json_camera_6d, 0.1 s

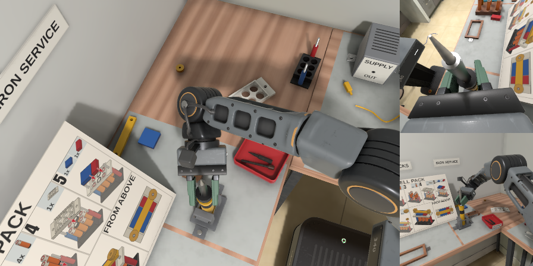R 8 131 660, 4 100 6, -100 3 8, 34. Camera 828, -8 -41 -91
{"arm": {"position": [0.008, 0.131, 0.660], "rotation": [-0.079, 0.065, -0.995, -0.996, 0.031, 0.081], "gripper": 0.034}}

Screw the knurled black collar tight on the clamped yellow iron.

{"arm": {"position": [0.007, 0.131, 0.661], "rotation": [-0.180, 0.057, -0.982, -0.971, -0.167, 0.168], "gripper": 0.028}}
